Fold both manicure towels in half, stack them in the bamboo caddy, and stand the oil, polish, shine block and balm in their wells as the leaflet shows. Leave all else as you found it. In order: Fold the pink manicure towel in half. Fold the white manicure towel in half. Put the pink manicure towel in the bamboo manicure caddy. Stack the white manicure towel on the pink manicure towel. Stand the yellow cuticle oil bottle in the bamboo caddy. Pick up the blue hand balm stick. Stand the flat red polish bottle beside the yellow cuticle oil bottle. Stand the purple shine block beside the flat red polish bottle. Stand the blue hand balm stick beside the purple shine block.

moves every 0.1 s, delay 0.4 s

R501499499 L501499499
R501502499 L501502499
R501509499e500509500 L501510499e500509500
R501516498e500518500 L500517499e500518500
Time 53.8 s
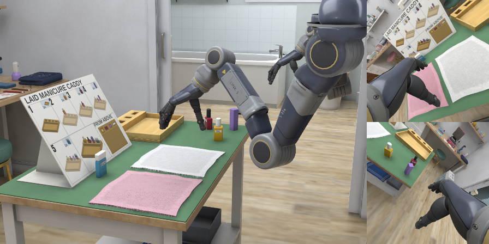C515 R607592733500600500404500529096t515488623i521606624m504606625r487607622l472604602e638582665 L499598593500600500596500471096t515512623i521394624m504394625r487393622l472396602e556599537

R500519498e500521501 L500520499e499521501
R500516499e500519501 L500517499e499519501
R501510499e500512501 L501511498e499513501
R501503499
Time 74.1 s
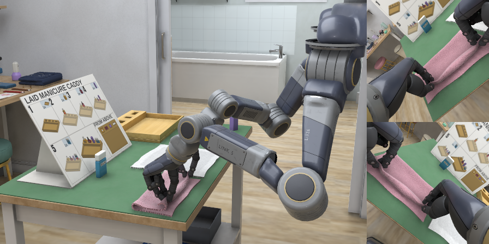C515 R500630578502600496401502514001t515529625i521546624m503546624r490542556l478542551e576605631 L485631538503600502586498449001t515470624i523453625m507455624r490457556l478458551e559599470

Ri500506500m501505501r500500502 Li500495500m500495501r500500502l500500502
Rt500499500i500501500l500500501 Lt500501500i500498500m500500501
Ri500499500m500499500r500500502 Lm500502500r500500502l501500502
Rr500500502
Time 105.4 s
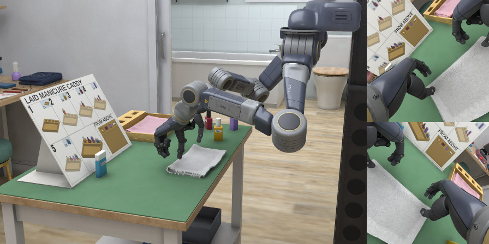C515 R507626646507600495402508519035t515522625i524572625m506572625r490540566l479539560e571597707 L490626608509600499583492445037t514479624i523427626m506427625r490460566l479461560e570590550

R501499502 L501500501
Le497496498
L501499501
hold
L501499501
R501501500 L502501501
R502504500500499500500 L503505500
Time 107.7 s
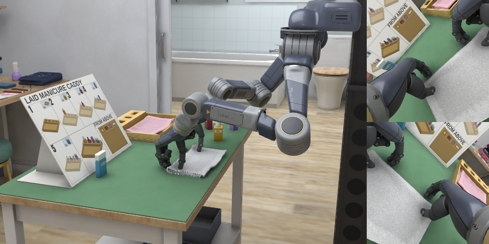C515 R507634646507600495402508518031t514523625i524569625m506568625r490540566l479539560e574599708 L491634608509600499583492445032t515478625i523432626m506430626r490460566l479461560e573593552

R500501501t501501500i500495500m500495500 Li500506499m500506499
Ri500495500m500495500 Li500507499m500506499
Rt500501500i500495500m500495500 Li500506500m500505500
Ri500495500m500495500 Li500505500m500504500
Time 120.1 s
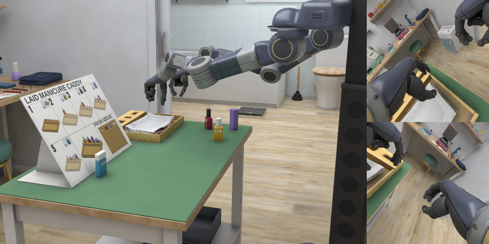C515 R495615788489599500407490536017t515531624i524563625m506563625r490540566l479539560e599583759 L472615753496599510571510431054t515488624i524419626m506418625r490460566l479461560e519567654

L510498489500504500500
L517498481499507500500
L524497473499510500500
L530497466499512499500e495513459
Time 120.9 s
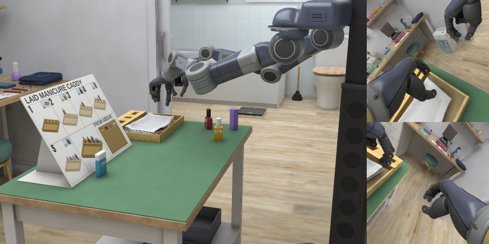C515 R495615788489599500407490536017t515531624i524563625m506563625r490540566l479539560e599583759 L481614744496600509562510422054t515488624i524419626m506418625r490460566l479461560e516573639

L536497460498515499500e509509462
L536497460498515499500e510507463
L536497460498516500500e512505464
L536497461498516500500e513504465
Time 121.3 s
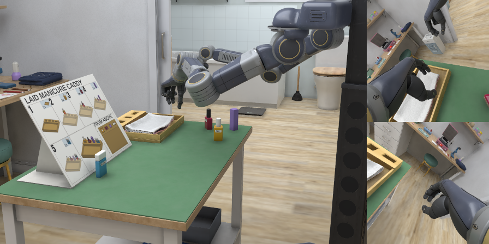C515 R495615788489599500407490536017t515531624i524563625m506563625r490540566l479539560e599583759 L496612726498600508544508410054t515488624i524419626m506418625r490460566l479461560e517578619

L537497460498515500500e515503466
L537497460498515500500e517502466
L536497461498515500500e519501468
L532498465498514499500e518500472
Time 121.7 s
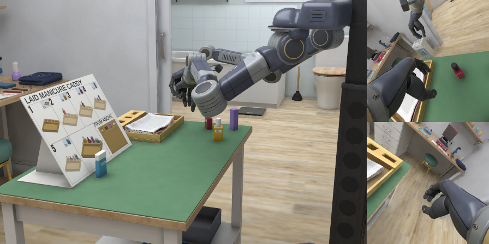C515 R495614788489599500407490536017t515531624i524563625m506563625r490540566l479539560e599583759 L511611709499600506522506403054t515488624i524419626m506418625r490460566l479461560e523581603

L527498470498512499500e516499477
L520499479499508500500e512499484
L513499487499505500500
L507499494
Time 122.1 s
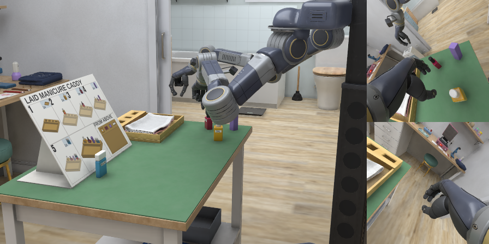C515 R495614788489599500407490536017t515531624i524563625m506563625r490540566l479539560e599583759 L526610692499600504500504400054t515488624i524419626m506418625r490460566l479461560e531582588

hold
hold
hold
hold
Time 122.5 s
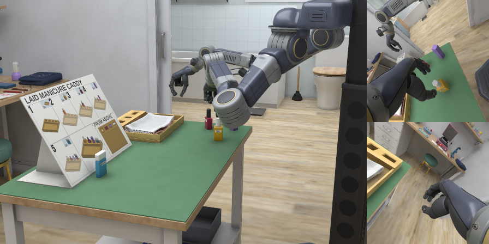C515 R495615788489599500407490536017t515531624i524563625m506563625r490540566l479539560e599583759 L534609683500600503489503401054t515488624i524419626m506418625r490460566l479461560e535582583

hold
L500500500
hold
L501500500
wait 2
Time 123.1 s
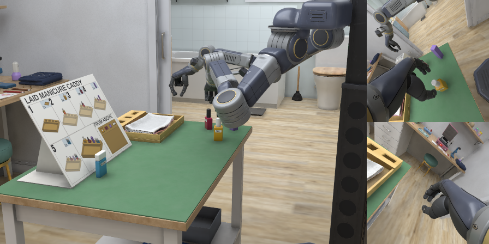C515 R495615788489599500407490536017t515531624i524563625m506563625r490540566l479539560e599583759 L534610683500600503489503401054t515488624i524419626m506418625r490460566l479461560e535582583

L501505500
L501512500
L501521500
L501527500
L502527500500501500500
L502523500
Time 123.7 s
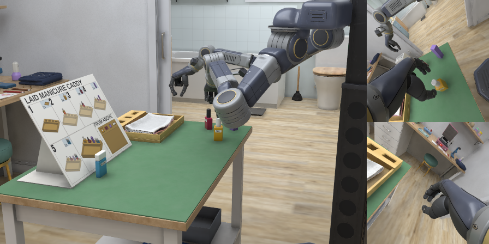C515 R495615788489599500407490536017t515531624i524563625m506563625r490540566l479539560e599583759 L534611683500600503489503401054t515488624i524419626m506418625r490460566l479461560e536583583

L501516500
L501508500
L500503499
hold
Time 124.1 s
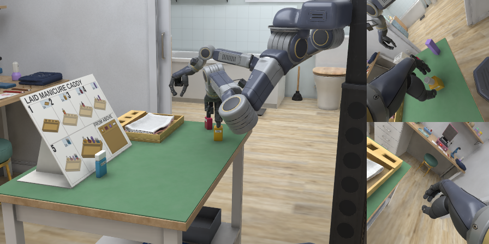C515 R495615788489599500407490536017t515531624i524563625m506563625r490540566l479539560e599583759 L534623684500600503489503401054t515488624i524419626m506418625r490460566l479461560e542588582

hold
Lt500495500i500504500m500504500
Lt500494500i500505500m500505500
Li500505500m500505500
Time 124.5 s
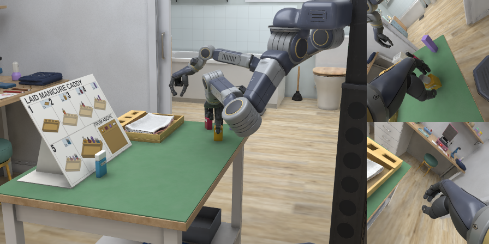C515 R495615788489599500407490536017t515531624i524563625m506563625r490540566l479539560e599583759 L534626684500600503489503401054t515488624i524419626m506418625r490460566l479461560e543589582

Lt500496500i500505500m500505500
Lt500497500i500506500m500505500
Lt500497500i500506500m500505500
Lt500497500i500506500m500505500
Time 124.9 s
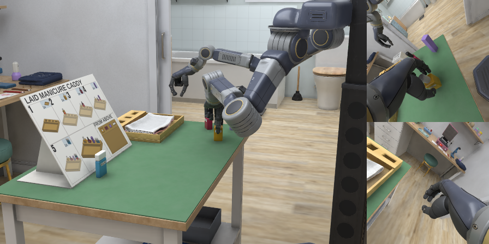C515 R495615788489599500407490536017t515531624i524563625m506563625r490540566l479539560e599583759 L534626684500600503488503401044t515483624i524423626m506423625r490460566l479461560e543589582

Lt500496500i500506500m500505500
Li500506500m500505500
Lt500501500i500501499m500505500
Lt500496499i500503499m500501499r500500499
